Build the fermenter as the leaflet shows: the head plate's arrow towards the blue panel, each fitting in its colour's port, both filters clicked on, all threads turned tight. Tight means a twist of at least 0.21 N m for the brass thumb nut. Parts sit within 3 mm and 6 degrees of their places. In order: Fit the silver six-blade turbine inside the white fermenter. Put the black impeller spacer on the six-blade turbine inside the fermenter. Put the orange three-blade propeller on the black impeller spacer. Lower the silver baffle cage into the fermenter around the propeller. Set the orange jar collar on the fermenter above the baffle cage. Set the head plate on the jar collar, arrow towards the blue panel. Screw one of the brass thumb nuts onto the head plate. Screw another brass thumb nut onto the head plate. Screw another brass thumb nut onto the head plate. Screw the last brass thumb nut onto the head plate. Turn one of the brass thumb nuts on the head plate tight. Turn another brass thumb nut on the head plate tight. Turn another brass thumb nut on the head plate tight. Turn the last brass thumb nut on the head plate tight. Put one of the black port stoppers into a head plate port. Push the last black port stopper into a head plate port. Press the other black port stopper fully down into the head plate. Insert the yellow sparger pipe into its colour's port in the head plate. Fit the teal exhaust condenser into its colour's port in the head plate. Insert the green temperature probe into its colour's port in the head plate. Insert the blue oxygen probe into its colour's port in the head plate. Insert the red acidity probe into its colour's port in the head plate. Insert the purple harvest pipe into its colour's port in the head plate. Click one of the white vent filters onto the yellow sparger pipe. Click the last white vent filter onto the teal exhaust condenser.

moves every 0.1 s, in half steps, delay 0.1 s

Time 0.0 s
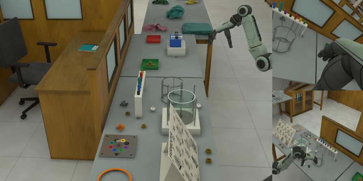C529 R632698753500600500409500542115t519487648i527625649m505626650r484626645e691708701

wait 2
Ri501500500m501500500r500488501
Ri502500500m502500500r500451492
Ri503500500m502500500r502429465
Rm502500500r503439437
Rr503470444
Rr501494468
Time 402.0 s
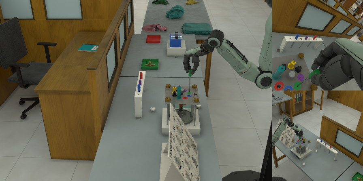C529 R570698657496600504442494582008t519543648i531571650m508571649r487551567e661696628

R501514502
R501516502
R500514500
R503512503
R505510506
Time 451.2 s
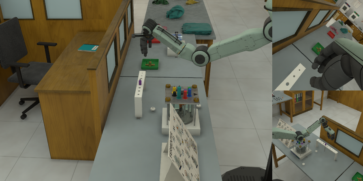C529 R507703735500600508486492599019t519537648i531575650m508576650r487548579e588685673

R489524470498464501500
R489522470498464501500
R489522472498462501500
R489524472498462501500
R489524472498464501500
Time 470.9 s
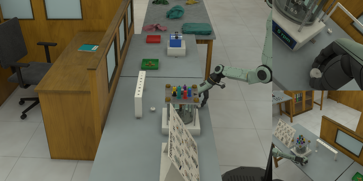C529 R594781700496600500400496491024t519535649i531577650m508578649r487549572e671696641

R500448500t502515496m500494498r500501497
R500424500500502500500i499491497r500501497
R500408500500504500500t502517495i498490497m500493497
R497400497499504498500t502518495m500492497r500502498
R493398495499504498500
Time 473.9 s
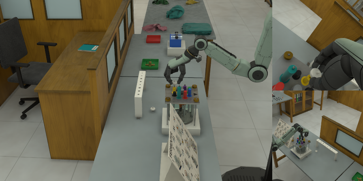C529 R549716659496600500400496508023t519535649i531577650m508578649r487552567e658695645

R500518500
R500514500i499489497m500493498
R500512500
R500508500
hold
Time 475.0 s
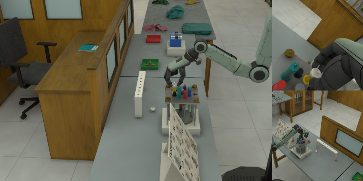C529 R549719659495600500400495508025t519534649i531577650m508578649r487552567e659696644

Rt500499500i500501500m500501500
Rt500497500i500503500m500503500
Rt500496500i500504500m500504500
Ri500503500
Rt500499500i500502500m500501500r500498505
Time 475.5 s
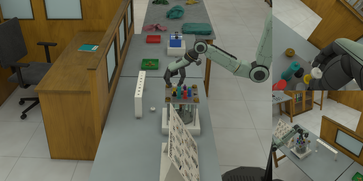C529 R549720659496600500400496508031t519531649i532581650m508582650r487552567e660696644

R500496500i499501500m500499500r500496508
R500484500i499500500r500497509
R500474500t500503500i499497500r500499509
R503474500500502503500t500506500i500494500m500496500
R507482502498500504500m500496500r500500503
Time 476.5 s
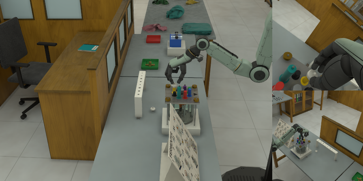C529 R549714659493600499401493508017t519538649i531572650m508576650r487548580e660696644

R500502500t500505500i500494500m500496500
R500504500t500505500i500494500m500496500
R500506500t500505500i500494500m500495501
R500516500t500505500m500495500
R500526500t500505500m500495500
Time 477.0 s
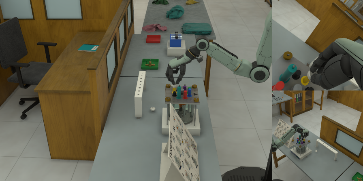C529 R549715659493600499401493508003t519545649i531564651m508570650r487548580e660696644

R503538500t500501500m500494500
R503550500m500495500
R502556499t501509497i499494498m500498498r500500499
R502562499t501511497m500498498r500500497
R502564499t501512496
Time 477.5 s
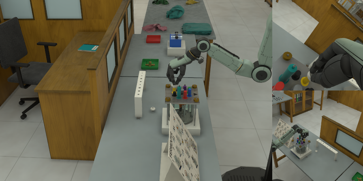C529 R549716659490599500401490508000t519545649i531561650m508564650r487548580e661695644

R500562500t501512496i498494497m500499499r500500497
R500548500t501513496i498493497r500501497
R500530500
R500514500t502515495i497491497m499498499
R500498500r500500499
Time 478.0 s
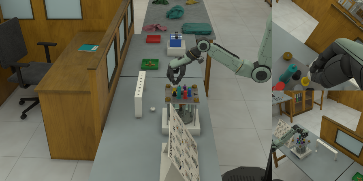C529 R549716659490600499401491509000t519546649i532562651m508562647r487549575e661696644

R500496500t502508497i499498498m500501500r500500501
R500496500t501496500i501508500m501507502r500499503
Rt501488501i502514501m501511502r500499505
Rt501487502i501513501
Ri499508500
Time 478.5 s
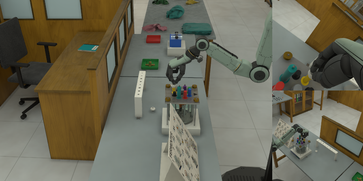C529 R549715659493600499401493508000t519548647i531566650m508568649r487549577e660696644

Rr500500501
hold
hold
hold
hold
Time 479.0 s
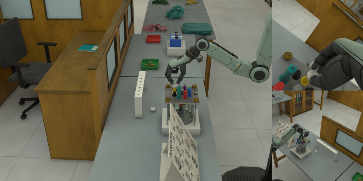C529 R549715659493600499401493508015t520539649i530574650m508573649r487548580e660696644

hold
hold
Rt500504500i500498500m500498500
Rt500506500i500496500m500496500
hold
Rt500505500i500496500m500496500
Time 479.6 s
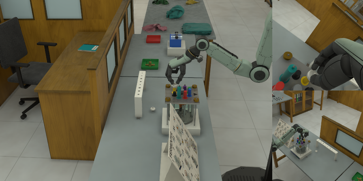C529 R549715659493600499401493508009t520543649i530571650m508571649r487548580e660696644

Rt500505500i500496500m500496500
Rt500505500i500496500m500496500
Rt500504500i500495500m500495500
Ri500495500m500495500
Rt500504499i500498500m500499500
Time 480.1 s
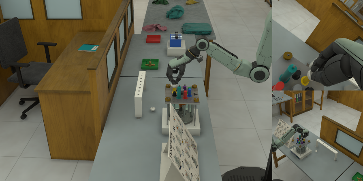C529 R549715659493600499401493508000t520549649i530565650m508565650r487548580e660696644

R500502500t501518493i499494497m499494496r500500498
R500508500t503531486i497488494m498489493r500500496
R500520500t504535481i496485492m498485491
R500530500t504526487i497488495m499490495r500500496
R498542501t504521490i498488495r500500497
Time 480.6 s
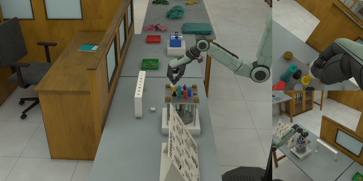C529 R550716659492600499401492508000t519560645i529564649m505559646r487548576e661696644

R497552503t504519491i498488495m502494497r500500497
R496560501r500501497
R496566501t503520490r500501497
R496570501i497487494m500492495r500501497
R494574502t504521489i497486494r500501498
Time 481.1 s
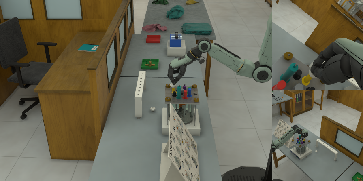C529 R550716659489599499401489508000t520561645i531565649m506559647r487549571e662696644

Rt504522489i497485494m500491495r500501498
R486508502500500497500t504522488r500502499
R486508502500500497500t503517492i497488496m501493497
R483512502500500500500t503513494i496490496m502496498
R500510500t502509496i497493497m502498499r500499501
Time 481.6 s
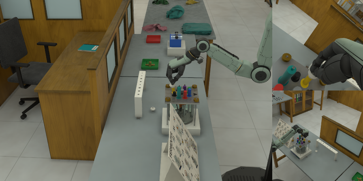C529 R548716660488599499401489508000t520561645i532564649m506559647r487552569e662696644

Rt500504499i498497499m501500500r500499502
Rt499499501i499498499m500502501r500498503
R494508500t498495501i499500500m500503501r500499504
R497506500m500503502r500499504
R500506500t498495500i500500501m500503502
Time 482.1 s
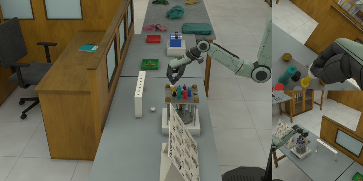C529 R548716659489599499401489508000t521560645i531564649m507560647r487550573e662696644

R500504500t498495501r500499502
R500502500
Ri500499499r500500501
hold
R499500498t497494502i500501499m500506502r500500501
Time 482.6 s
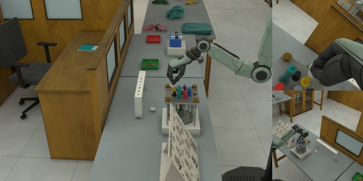C529 R549716659489599499401489508000t522558645i531565650m507559647r487549575e662696644

R499498498t497487503i500505500m501511502r500500503
Rt497481504i501508501m501514503r500499504
R498500501t498483503i500508500
Ri499505500
Rm500502500
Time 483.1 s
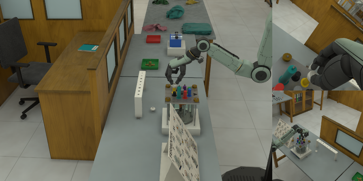C529 R549715659489599499401489508013t519540649i532573650m508573650r487548579e662696644

R500498500i499500500
R500480500500498500500t500496500i500503500m500504500
R494458502502494499500t500493500i500506500m500507500
R470458518503486500500t500490500i500510500m500510500
R445474535504478499500t500489500i500511500m500511500
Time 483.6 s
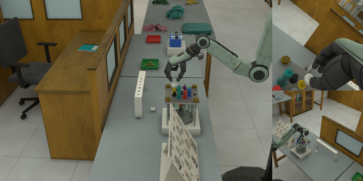C529 R547709660489599499401489505024t519534649i531578650m508578650r487548579e659696645

R430504545504474499500t500491500i500509500m500509500
R426528549504472499500
R430544548506472500500
R434552547506474500500i500501500
R440558547504474502500
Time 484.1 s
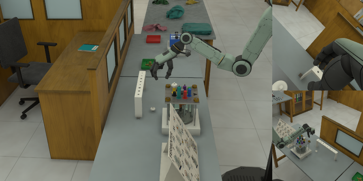C529 R529715672490600501403491479045t519524649i531588650m508589650r487548580e640691653

R447562549505472503500
R461570550505472503500
R474576552505474503500
R488578547505476503500
R501576541505476503500
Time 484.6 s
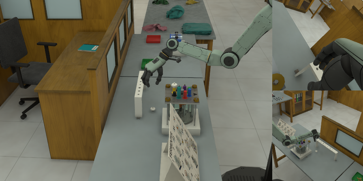C529 R517733686489599502411491454046t519524649i531589650m508589650r487548580e626683664

R508564533505480503500
R505544524503486503500
R503524513
hold
hold
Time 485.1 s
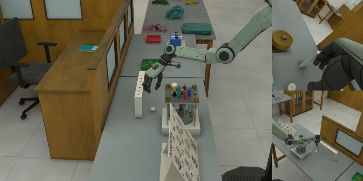C529 R518745693487599503419491443046t519524649i531589650m508589650r487548580e621679670

R502500499
hold
hold
R500504500
R500514500e498512501
R500530500e498530501
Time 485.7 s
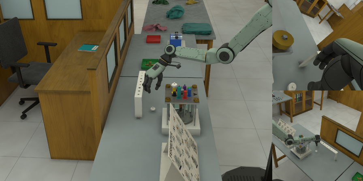C529 R518746693487599503418491443046t519524649i531589650m508589650r487548580e622679670

R500544500e498540501
R500550500e498540501
R500546500e498538501
R500540500e500538500
R500536500e500540500
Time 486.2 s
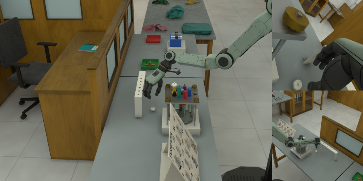C529 R518757693487599503419491443046t519524649i531589650m508589650r487548580e621688670

R500536500e500540500
R500532500e502540499
R500518500e502532499
hold
hold
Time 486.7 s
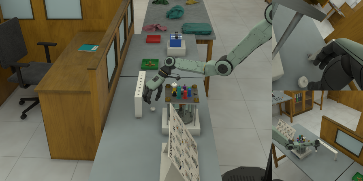C529 R518766693487599503418491443046t519524649i531589650m508589650r487548580e621699670

hold
hold
R501524504502498499500
R505548509
R505554506
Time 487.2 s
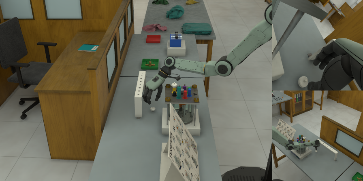C529 R518767693487599504419492442046t519524649i531589650m508589650r487548580e621698671

R503546503
R501534502
R503528500t500502500i500499500m500498500
R500522500t500501500i500499500m500499500
R498516501t500505499i500498499m500497499r500500499
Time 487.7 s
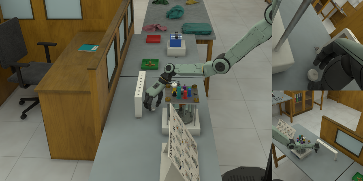C529 R519779694488599504419492442045t519524649i531588650m508589650r487548580e618696673

R500508500t500501500i500499500m500498500r500501500
R502504499m500499500
Rt500504499i500498500m500498499r500500499
Rt500500501i500499500m500499500r500500501
Rt500503500i500496500m500496500
Rt500502501r500500501
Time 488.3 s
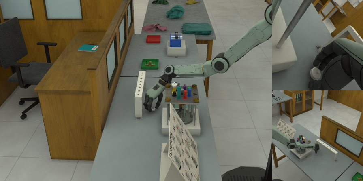C529 R519781694487599504419492442038t520528648i531586650m508585649r487549579e617695673

Rt500504500i500496500m500496500
R500500500t500504500i500496500m500496500
Rt500504500i500496500m500496500
Rt500504500i500496500m500496500
Rt500504500i500496500m500495500
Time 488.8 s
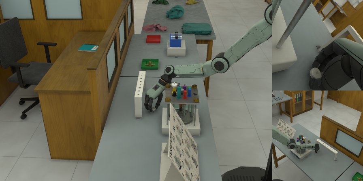C529 R519781694487599504419492442028t520532649i531580650m508579650r487549580e617695673

Rt500499500i500499500m500501500
Rt500507498i500498499m500498499r500500499
Rt501514496i499495498m500495497r500500496
Rt501519495i499493498m500492497
Ri499492498r500500496
Rr500500497
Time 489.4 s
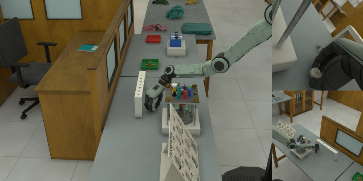C529 R519781694487599504419492442024t520535648i531578649m508578649r487549577e617695673

Rm499492497r500500497
Rr500500497
R500498500r500501497
R500490500e502492499
R500476500r500501497e502476499
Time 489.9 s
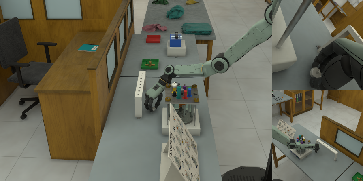C529 R519781694487599504419492442023t519535648i531578649m507578649r487549572e617695673

R500460500e502466499
R500450500t502516496r500501497e506466498
R502454499e506466498
R500460500e502462499
R498464501r499501499e500460500
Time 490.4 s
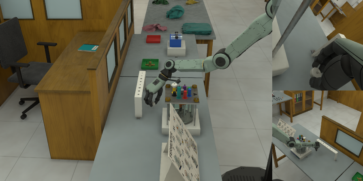C529 R519771694487599504419492442023t520536648i531578649m507578649r487551568e618687673

R498464501e500460500
R500466500e500460500
R500474500e495456504
Re495472504
hold
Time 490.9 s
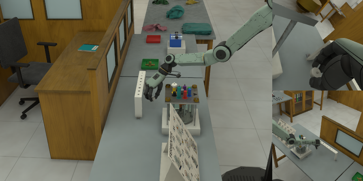C529 R519762694487599504419492442023t520536648i531578650m507578649r486551567e617676673

hold
hold
hold
R502472499500506500500
R500446497500510500500
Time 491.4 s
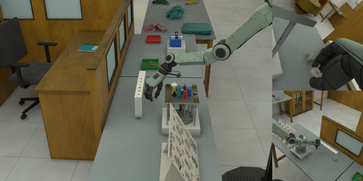C529 R519762694487599504419492442023t520536648i531578650m507578649r486551567e617675673

R500430494500514500500
R500422494500516500500
R501416489500516500500
R499410480500518500500
R499406469500520500500
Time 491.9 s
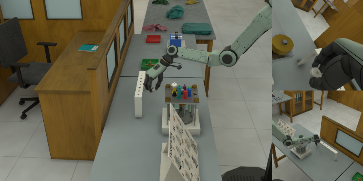C529 R519743693488599506412492453023t520536648i531578650m507578649r486551567e626683667

R502408453499520498500
R506416439499520498500
R513426427499520498500
R527436421500520500500
R541444422500520500500
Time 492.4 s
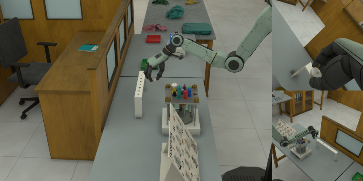C529 R521719679489599508405492471023t520536648i531578650m507578649r486551567e632687658

R555448426499520498500
R564454431499520498500
R570458434500520497500
R574462436500520497500
R577468436499520498500
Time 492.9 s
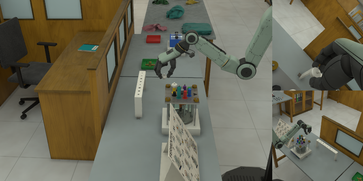C529 R536705660490599510401491491023t520536648i531578650m507578649r486551567e645693647

R575478437499520498500
R566492445500518497500
R542518466499512496500i498491498
R517534486
R502526496
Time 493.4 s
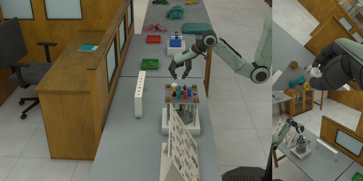C529 R554701645492599511401491508023t520536648i531578650m507578649r486551567e659696642

hold
R500502500
hold
R502502499
R499506496
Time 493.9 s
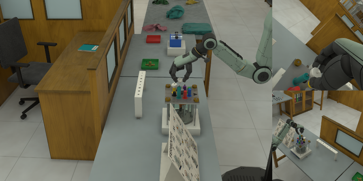C529 R555704645493599511401493508023t520535648i530578650m507578649r486551567e661696642

R496512493
R498516494
R500516497
R500516500
R500516500
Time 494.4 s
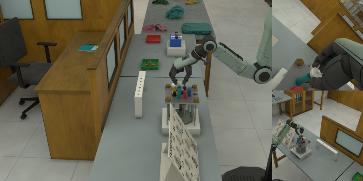C529 R554708643494599511401493508023t520535648i530578650m507578649r486551567e662696642

R500516500t501516495m501493498
R500512500
R500506500
hold
hold
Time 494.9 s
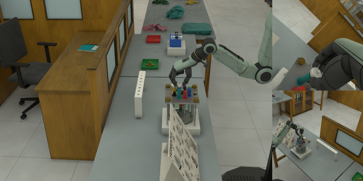C529 R554710644493599511401492508023t520535648i530578650m508578649r486551567e664696642

Rt501510497i499494498m500495498
Rt500502500i500499500m500499500
Rt500499500i500501500m500501500
hold
Ri500501500m500501500
Rt500499500i500501500m500501500
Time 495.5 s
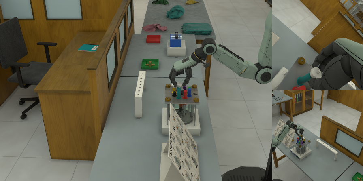C529 R554711644493599511401493508027t519533648i530580650m509579650r486551567e664696642

Rt500498500i500503500m500503500
hold
R500496500i500501500
R500480500t500499500r500498504
R500470500496500501500t500502500i500498500m500498500r501497513
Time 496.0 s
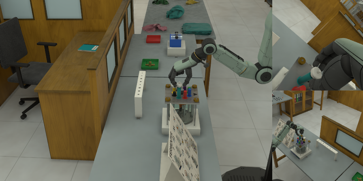C529 R554710644494599511401493508032t519532648i530582650m509582650r486551567e664696642

R501474504486500502500t500504500i500495500m500495500
R501482507479498500500
R500490506484498500500t500504500i500495500m500495500r500500502
Rt500503500i500495500m500495500
R502502499t500503500i500495500m500495500
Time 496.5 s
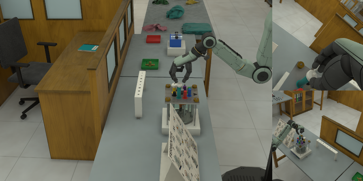C529 R554705644493600499401493508021t519536648i530577650m509577650r487548580e661696642

R502504499t500503500i500495500m500495500
Rt500503500i500495500m500495500
R500502500t500503500i500495500m500495500
R500504500t500504500i500495500m500495500
R500508500t500504500i500495500m500495500
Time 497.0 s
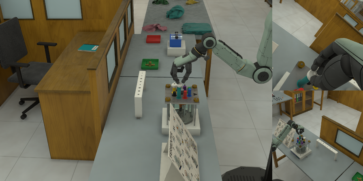C529 R554706644493600499401493508009t519540648i531569650m509569650r487548580e662696642

R500518500t500504500i500495500m500495500
R500528500t500504500i500495500m500495500
R503540500t500504500
R503552500t500502500i500499500m499500500
R503558500t500507498i499497499m499497499r500500499
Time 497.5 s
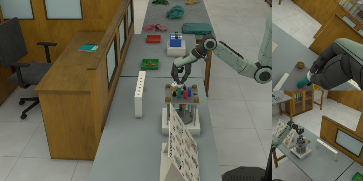C529 R554707644490599499401490508001t520543649i531563650m509564650r487548580e663696642

R502564499t500508497i499496498m499497498r500500497
R502568499t501508497m500496498
R502570499t501509497i499495498r500500497
Rt501510497r500501497
R500570500t502511497i499493498m500498500
